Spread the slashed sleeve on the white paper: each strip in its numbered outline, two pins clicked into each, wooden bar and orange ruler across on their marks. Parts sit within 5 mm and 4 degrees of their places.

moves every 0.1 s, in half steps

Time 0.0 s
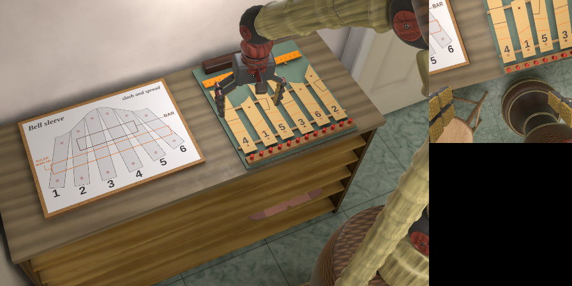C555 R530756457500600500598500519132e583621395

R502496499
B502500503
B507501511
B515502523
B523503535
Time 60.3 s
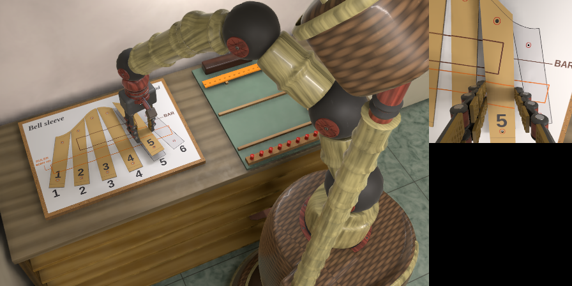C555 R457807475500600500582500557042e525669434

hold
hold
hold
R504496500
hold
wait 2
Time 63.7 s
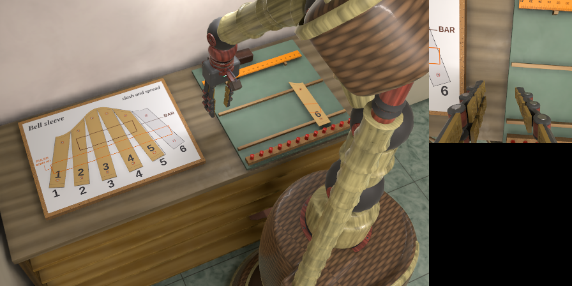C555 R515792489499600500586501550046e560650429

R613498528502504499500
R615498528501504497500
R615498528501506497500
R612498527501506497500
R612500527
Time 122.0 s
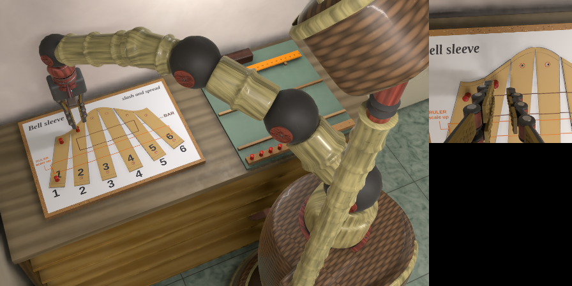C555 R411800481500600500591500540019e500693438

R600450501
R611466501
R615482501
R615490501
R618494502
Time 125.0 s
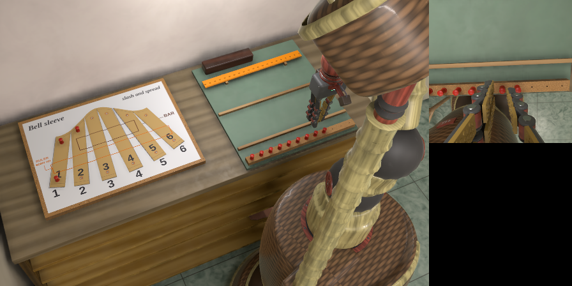C555 R586797481498600500591502541019e587646417

R552524502
R533518500
R516508501
hold
hold
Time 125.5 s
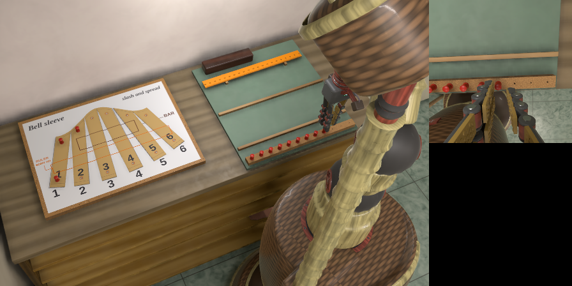C555 R594801482499600500591501540019e589647421

hold
hold
hold
R499498498
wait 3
R497504499
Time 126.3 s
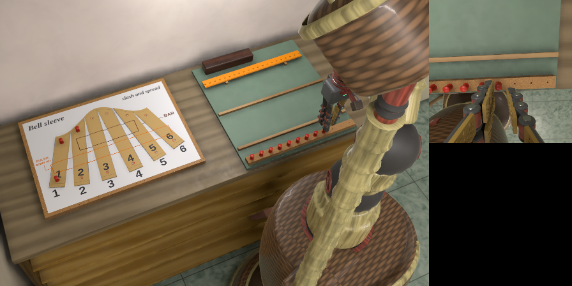C555 R594801482500600500591500541019e589647421

R495512498
R495520498
R497524499
R499526498
R501526497
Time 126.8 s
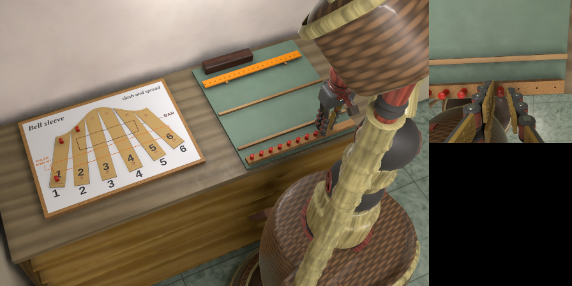C555 R593808482500600500591500541019e589650426

R501518497
R502508499
hold
hold
R498498496502500499481
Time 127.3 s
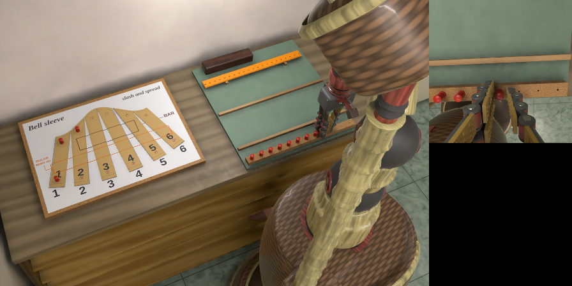C555 R593810482500600500591500541019e589651429

hold
R499498498500500500500
R502496499
hold
hold
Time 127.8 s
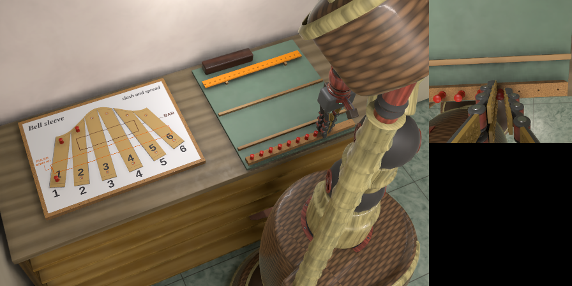C555 R593810482500600500591500541010e589651429

hold
hold
hold
hold
hold
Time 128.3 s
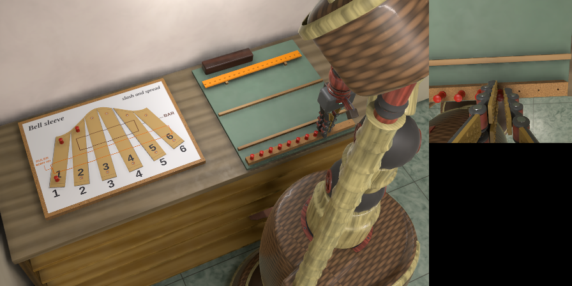C555 R593810482500600500591500541008e589651429

hold
R499486498
R499472498
R494450496
R482438495
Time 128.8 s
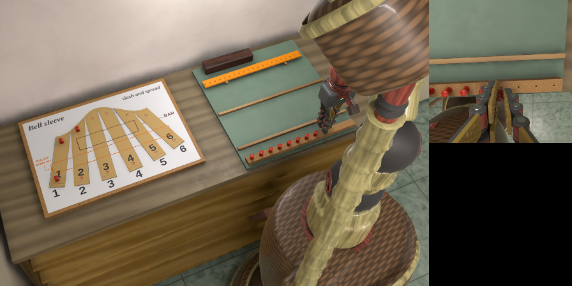C555 R592803482500600500591500540008e589649424

R452436487
R424446479
R402460476
R394474473
R390486473
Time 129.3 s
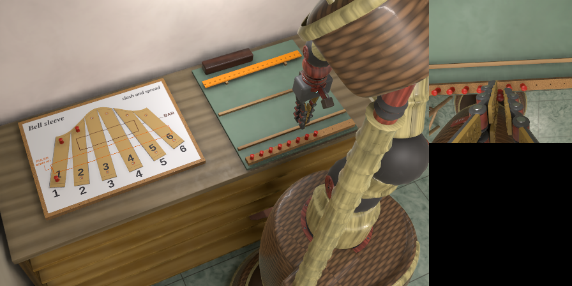C555 R570793476502600501591498540008e584644410

R390492473
R390496473
R390498473
R390498473
R390498473
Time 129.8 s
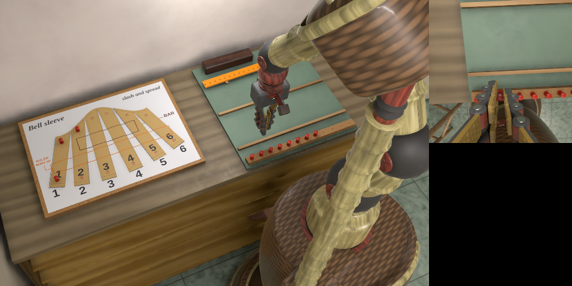C555 R542792470502600501591498541008e578644410

R390498473
R390498473
R390498473
R390498473
R390500473
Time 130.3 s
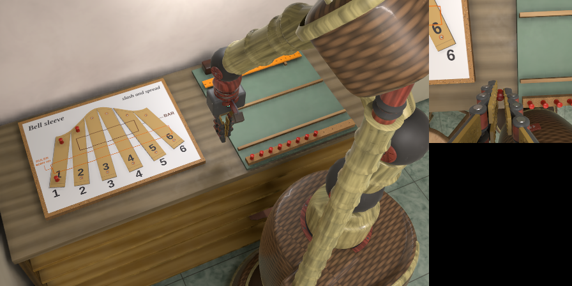C555 R513792463502600501591498541008e567646414

R390500473
R390500473
R391498474
R392498474
R392498474
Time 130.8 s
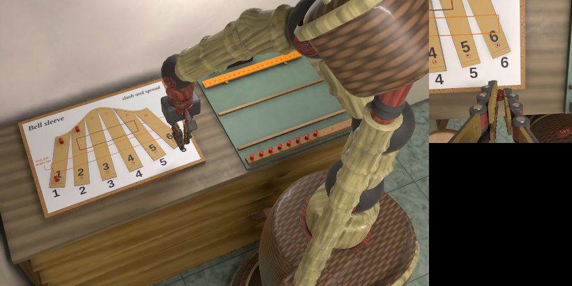C555 R485792456501600501591498540008e551650417

R391498474
R391498474
R391498474
R392500474
R392500474
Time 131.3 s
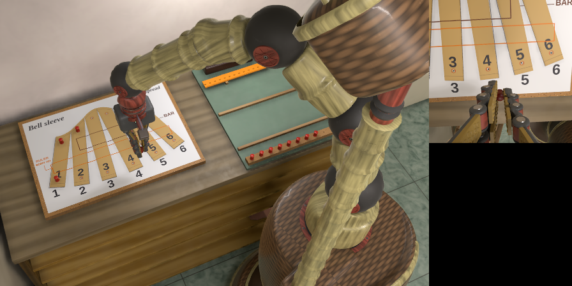C555 R456792449501600501591498540008e534657418

R392502474
R392508474
R392512474
R398520475
R403526477500500504500
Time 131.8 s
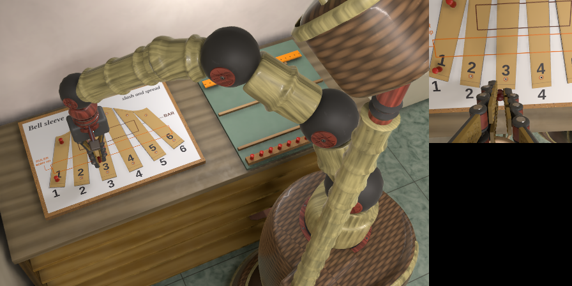C555 R428796443502600501591498540008e515669417

R420532480
R438534485
R460528490499500503500
R475520494
R490508498
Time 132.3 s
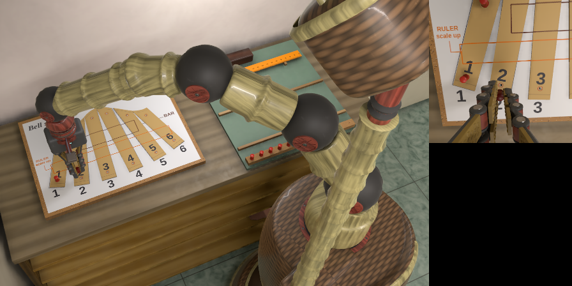C555 R415804440500600500591500540008e503681417

hold
hold
hold
hold
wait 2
R504496500
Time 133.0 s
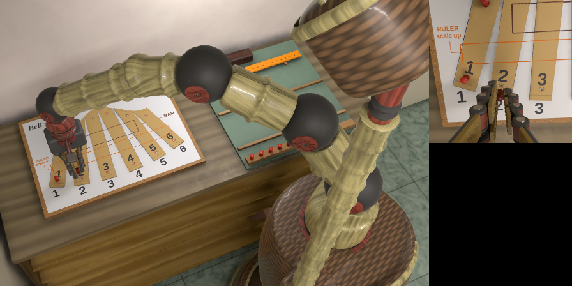C555 R414804440500600500591500540008e503681417

hold
hold
hold
R505504502
R508512503
R507518501
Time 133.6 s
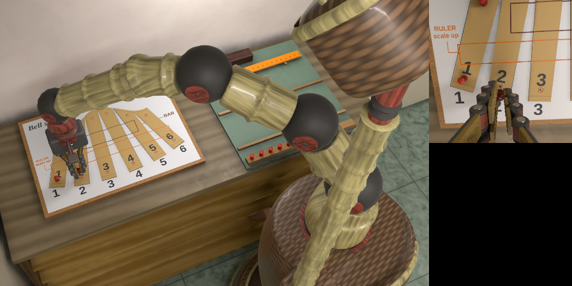C555 R415806440500600500591500540008e503682417

R503516501
R502512499
R502508499
R502508499
R503510501
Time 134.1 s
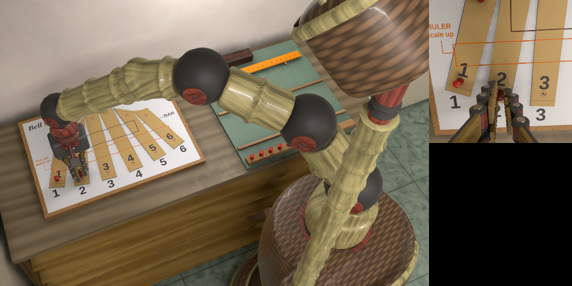C555 R415810440500600500591500540008e502684418

R504512500
R506514499
R506518499
R508520498
R508516498
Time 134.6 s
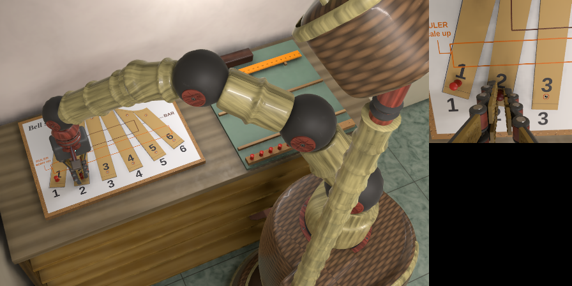C555 R415812440499600500591501540008e501685418

hold
hold
R504506500
R503498501499500498511
hold
R503496501
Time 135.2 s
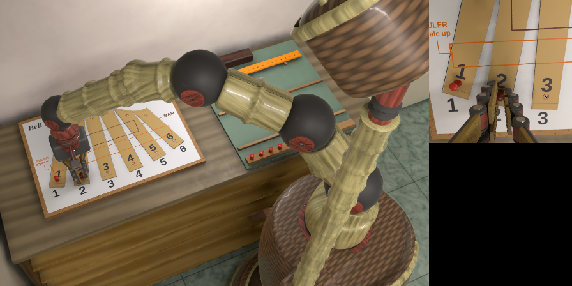C555 R415812440500600500591500540009e501685418

hold
hold
hold
R502494499
R502484499
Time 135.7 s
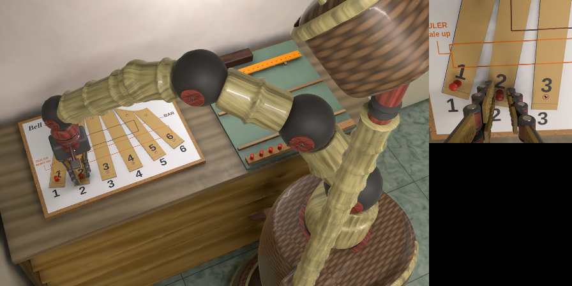C555 R415812440500600500591500540019e501685418

R504470498
R507448501
R519432502
R545426512
R577434517
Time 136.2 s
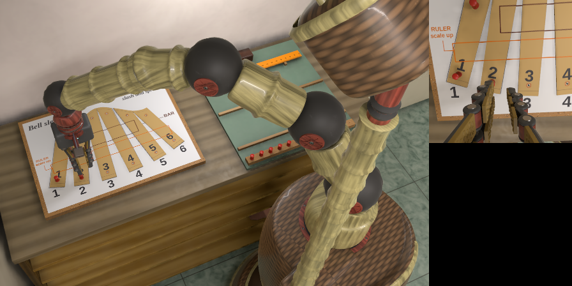C555 R422798442500600500591500540019e508676417

R599450522
R609468524
R611484525
R614490526
R614494526
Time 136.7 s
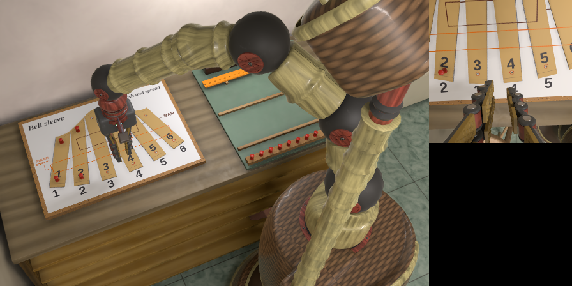C555 R449792448499600500592501540019e527661418

R615496528
R615496528
R614498526
R614498526
R614498526
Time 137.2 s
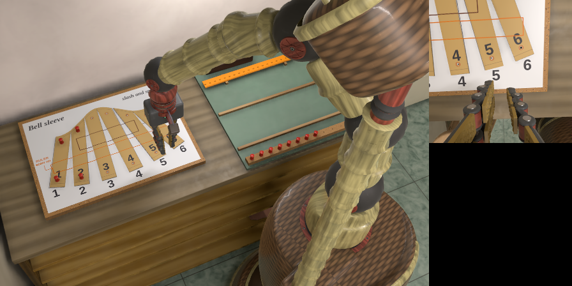C555 R479792454499600500591501540019e545652418

R614496526
R616498525
R615498528
R615498528
R615498528
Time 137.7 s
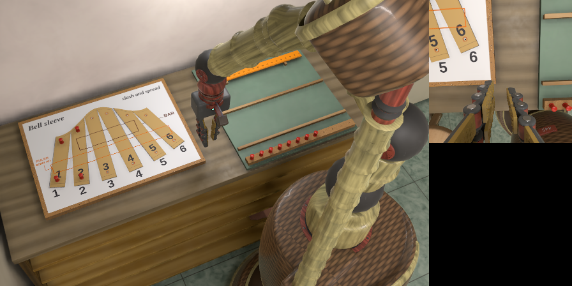C555 R508792461499600499591501540019e562647415

R614496526
R615496528
R615496528
R615498528503500496500
R613498528
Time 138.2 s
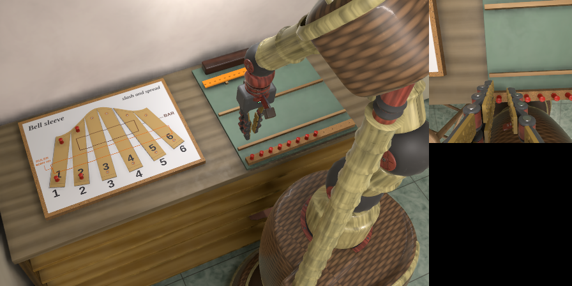C555 R537792468499600500591501540019e576645411

R615498528
R615500528
R615504528
R615508528
R614512526
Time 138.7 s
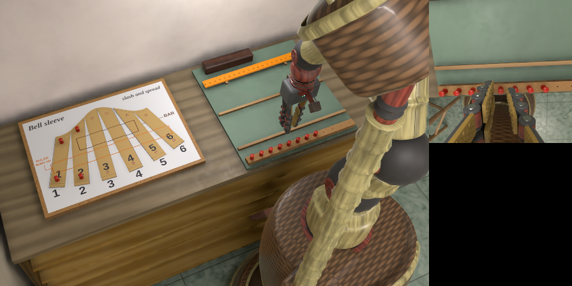C555 R566794474498600500591501540019e583644409

R609518524
R594524522
R576526520
R553524513
R533518509
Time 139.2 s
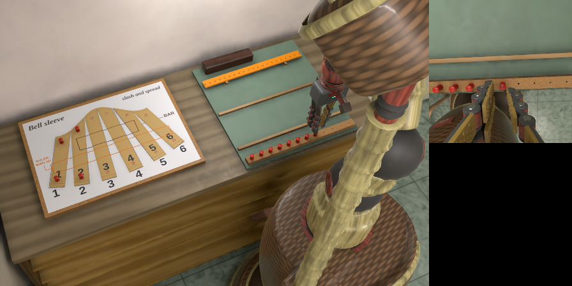C555 R586800479499600500591501540019e586646417

R517508503
hold
hold
hold
hold
hold
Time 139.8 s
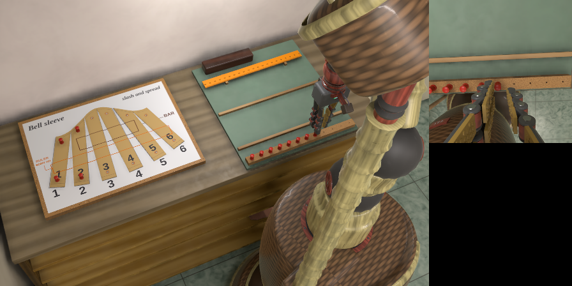C555 R587801479500600500591500540019e587647418

R499498498
hold
R499498498
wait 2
R497506499
R495514498
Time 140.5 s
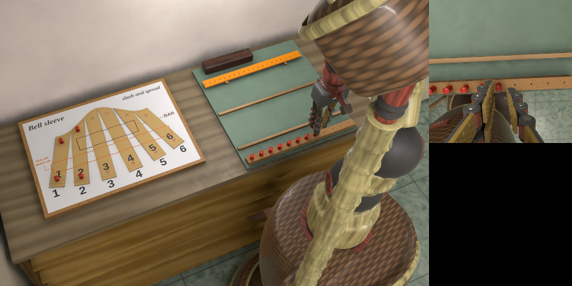C555 R587802479500600500591500540019e587647419

R496522497
R499524498
R501526497
R501524497
R502518499
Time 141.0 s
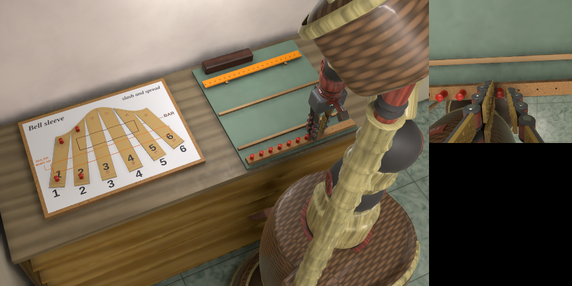C555 R586809479500600500591500540019e586650425

R500508500
R499502498
hold
R501498497
R502496499500500500481
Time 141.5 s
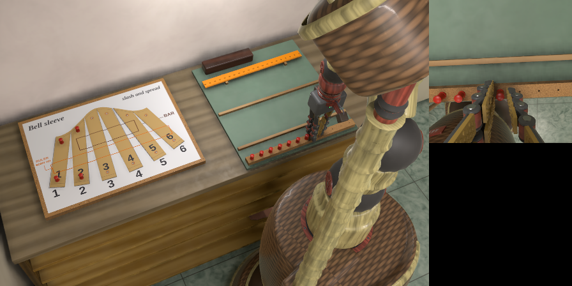C555 R586810479500600500591500540019e586651427

hold
hold
hold
hold
hold
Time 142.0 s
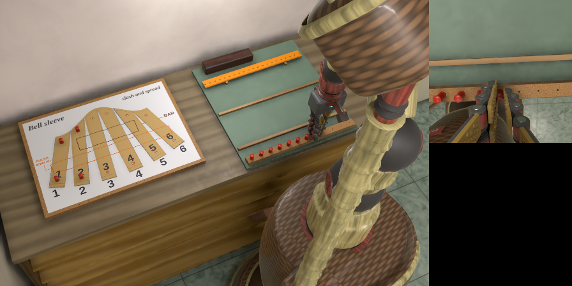C555 R586810479500600500591500540009e586650427

hold
hold
hold
hold
R499486498
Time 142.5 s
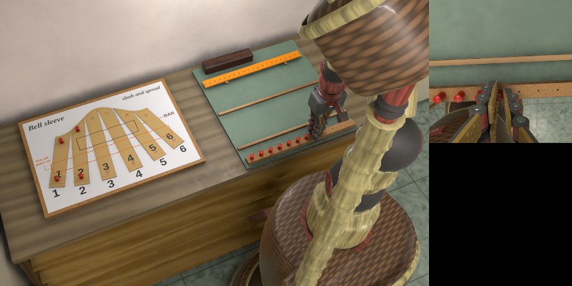C555 R586810479500600500591500540008e586650427

R499472498
R493452499
R482438500
R453436503
R422444504
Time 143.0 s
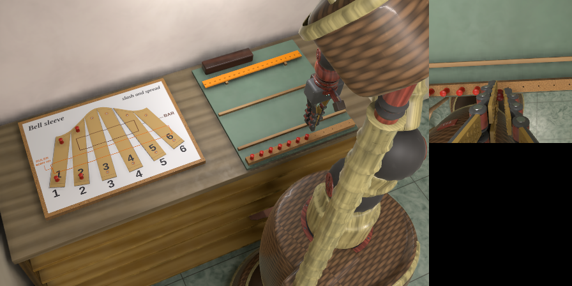C555 R579797479501600500592499540008e585646416

R399462506
R391474507
R387486509
R387492509
R386496507
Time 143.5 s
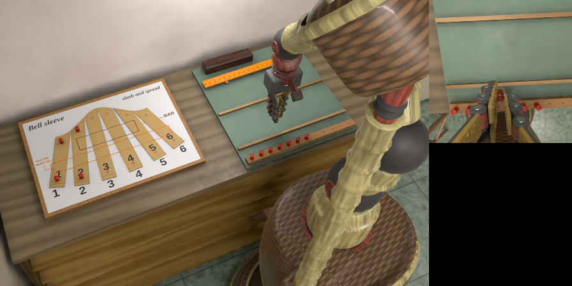C555 R551792482502600500591498540008e578645417

R386498507
R386498507500500504500
R386498507
R388498507
R387498509
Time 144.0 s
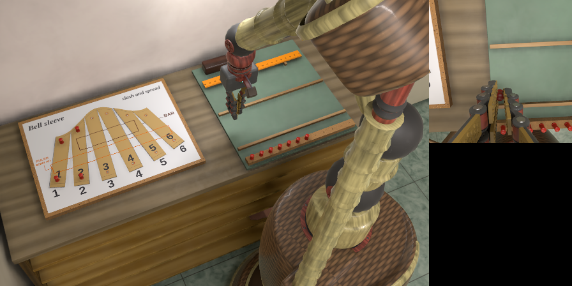C555 R522792484501600500591499540008e567648424

R387500509
R387500509
R387500509
R387498509
R389498508
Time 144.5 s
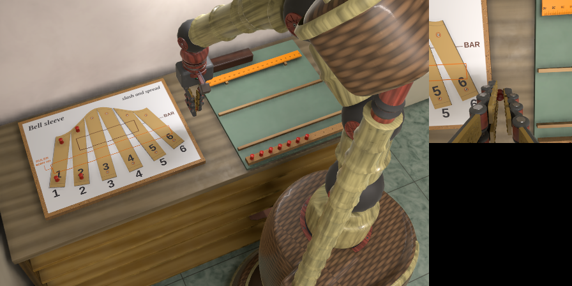C555 R492792487501600500591499540008e551654431

R389498508
R390498510
R388498511
R389500508
R389500508
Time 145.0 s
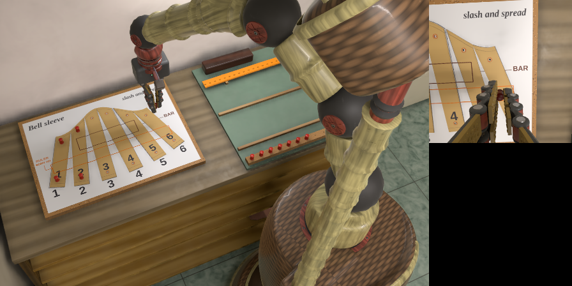C555 R463792489501600500591499540008e534663436

R389500508
R390502510
R392506509
R392512509
R394518510
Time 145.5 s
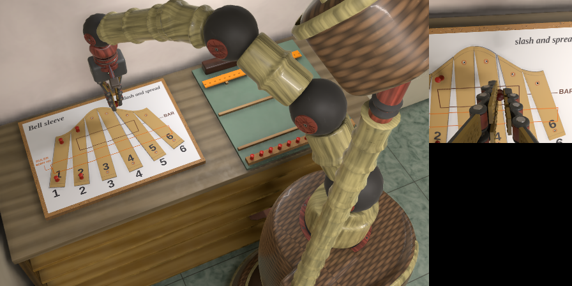C555 R434795492501600500591499540008e516677441

R400526508
R417532506
R436534504
R460528504
R478520504
